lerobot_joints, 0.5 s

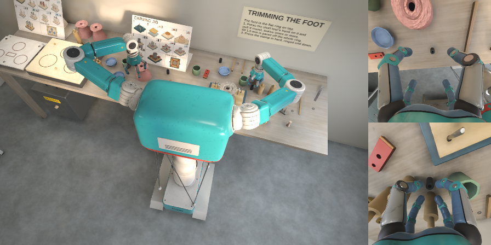R joints 65 60 -66 84 83 -82 18, 522 -344 62, 1 0 -100, 95 32 0, 35, tips 0 -24 123, 24 0 123, 0 24 123, -24 0 123. L joints 72 95 -68 126 -80 82 -7, 357 376 187, 0 1 -100, 58 -82 -1, 90, tips 0 52 123, 51 0 123, 0 -52 123, -52 0 123. Torso joints 399. Base. Camera -571 -129 1256, 50 11 -86, 22 -98 0
{"right_j1.pos": 64.5, "right_j2.pos": 59.6, "right_j3.pos": -66.0, "right_j4.pos": 83.8, "right_j5.pos": 82.8, "right_j6.pos": -81.5, "right_j7.pos": 18.1, "right_grip.pos": 28, "right_thumb_x.pos": 0.0, "right_thumb_y.pos": -24.1, "right_thumb_z.pos": 123.1, "right_index_x.pos": 24.2, "right_index_y.pos": 0.0, "right_index_z.pos": 123.4, "right_middle_x.pos": 0.0, "right_middle_y.pos": 24.2, "right_middle_z.pos": 123.0, "right_ring_x.pos": -24.2, "right_ring_y.pos": 0.0, "right_ring_z.pos": 123.0, "left_j1.pos": 72.4, "left_j2.pos": 94.6, "left_j3.pos": -67.5, "left_j4.pos": 126.3, "left_j5.pos": -80.5, "left_j6.pos": 82.3, "left_j7.pos": -6.6, "left_grip.pos": 72, "left_thumb_x.pos": 0.0, "left_thumb_y.pos": 52.0, "left_thumb_z.pos": 123.1, "left_index_x.pos": 51.4, "left_index_y.pos": 0.0, "left_index_z.pos": 123.5, "left_middle_x.pos": 0.0, "left_middle_y.pos": -51.8, "left_middle_z.pos": 122.9, "left_ring_x.pos": -51.6, "left_ring_y.pos": 0.0, "left_ring_z.pos": 123.3, "t1.pos": 398.7, "forward.pos": 0.0, "left.pos": 0.0, "turn_left.pos": 0.0}

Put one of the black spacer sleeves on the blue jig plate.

{"right_j1.pos": 62.9, "right_j2.pos": 58.0, "right_j3.pos": -66.5, "right_j4.pos": 81.9, "right_j5.pos": 81.4, "right_j6.pos": -79.5, "right_j7.pos": 17.4, "right_grip.pos": 28, "right_thumb_x.pos": 0.0, "right_thumb_y.pos": -24.5, "right_thumb_z.pos": 122.9, "right_index_x.pos": 24.0, "right_index_y.pos": 0.0, "right_index_z.pos": 123.5, "right_middle_x.pos": 0.0, "right_middle_y.pos": 24.6, "right_middle_z.pos": 123.1, "right_ring_x.pos": -23.9, "right_ring_y.pos": 0.0, "right_ring_z.pos": 122.7, "left_j1.pos": 72.4, "left_j2.pos": 94.7, "left_j3.pos": -67.5, "left_j4.pos": 126.3, "left_j5.pos": -80.5, "left_j6.pos": 82.3, "left_j7.pos": -6.6, "left_grip.pos": 72, "left_thumb_x.pos": 0.0, "left_thumb_y.pos": 51.9, "left_thumb_z.pos": 123.1, "left_index_x.pos": 50.7, "left_index_y.pos": 0.0, "left_index_z.pos": 123.5, "left_middle_x.pos": 0.0, "left_middle_y.pos": -51.2, "left_middle_z.pos": 123.3, "left_ring_x.pos": -51.9, "left_ring_y.pos": 0.0, "left_ring_z.pos": 123.3, "t1.pos": 398.7, "forward.pos": 0.2, "left.pos": 0.0, "turn_left.pos": 0.0}
